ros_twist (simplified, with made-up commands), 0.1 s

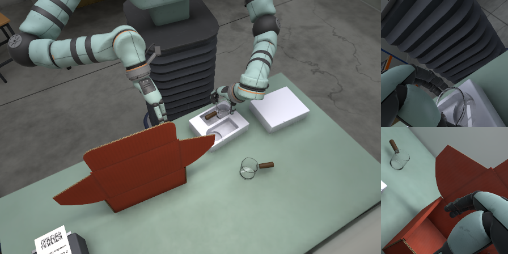R 427 -187 194, 0 0 -100, 99 14 0, 81, tips 13 -10 103, 18 89 104, 3 90 105. L 384 55 64, 0 -1 -100, 91 40 0, 61, tips 13 -3 105, 18 -76 105, 3 -76 106. Base. Camera 917 -259 800, -54 19 -82, 36 93 -2

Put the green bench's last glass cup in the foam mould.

right_twist: {linear: {x: 0.000, y: 0.000, z: 0.000}, angular: {x: 0.00, y: 0.00, z: 0.00}}
right_gripper: {position: 0.081}
right_thumb: {thumb_x: 0.000, thumb_y: 0.000, thumb_z: 0.000}
right_index: {index_x: 0.000, index_y: 0.000, index_z: 0.000}
right_middle: {middle_x: 0.000, middle_y: 0.000, middle_z: 0.000}
left_twist: {linear: {x: 0.057, y: 0.004, z: 0.064}, angular: {x: 0.01, y: 0.01, z: 0.61}}
left_gripper: {position: 0.064}
left_thumb: {thumb_x: 0.000, thumb_y: 0.000, thumb_z: 0.000}
left_index: {index_x: 0.000, index_y: 0.000, index_z: 0.000}
left_middle: {middle_x: 0.000, middle_y: 0.000, middle_z: 0.000}
cmd_vel: {linear: {x: 0.000, y: 0.000}, angular: {z: 0.00}}
